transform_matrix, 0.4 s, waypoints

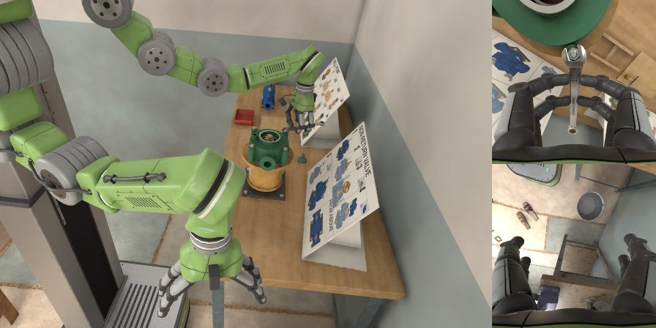R 446 -359 307, 0 -1 -100, 96 28 -1, 126, tips 18 -82 142, 18 82 142, -18 82 142, -18 -82 142. L 617 368 209, 0 1 -100, -47 88 0, 9, tips 18 13 130, 18 -12 130, -18 -12 130, -18 12 130. Base. Camera 511 -654 836, -6 78 -62, 99 11 5
right matrix: -0.276 0.961 -0.002 0.446 0.961 0.276 -0.011 -0.359 -0.010 -0.005 -1.000 0.307; gripper: 0.126; thumb: 0.018 -0.082 0.142; index: 0.018 0.082 0.142; middle: -0.018 0.082 0.142; ring: -0.018 -0.082 0.142
left matrix: -0.882 -0.471 0.000 0.617 -0.471 0.882 0.005 0.368 -0.002 0.005 -1.000 0.209; gripper: 0.009; thumb: 0.018 0.013 0.130; index: 0.018 -0.012 0.130; middle: -0.018 -0.012 0.130; ring: -0.018 0.012 0.130
base: 0.000 0.000 0.000

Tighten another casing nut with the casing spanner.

right matrix: -0.276 0.961 -0.001 0.445 0.961 0.276 -0.011 -0.359 -0.010 -0.004 -1.000 0.308; thumb: 0.018 -0.083 0.141
left matrix: -0.989 -0.146 0.000 0.621 -0.146 0.989 0.004 0.351 -0.001 0.004 -1.000 0.209; gripper: 0.000; thumb: 0.018 0.007 0.128; index: 0.017 0.004 0.117; middle: -0.019 0.002 0.122; ring: -0.019 -0.004 0.119
